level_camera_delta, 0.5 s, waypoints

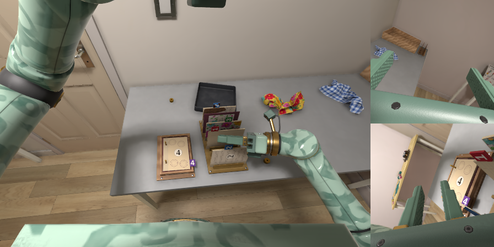R 119 414 241, -93 25 26, 36 74 56, 26. L 117 20 225, 99 7 15, 17 -23 -96, 110. Base. Head 0 54. Camera 594, 0 81 59, 100 0 0

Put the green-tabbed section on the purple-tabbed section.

R606487592535448472500 L500500500 B500500500
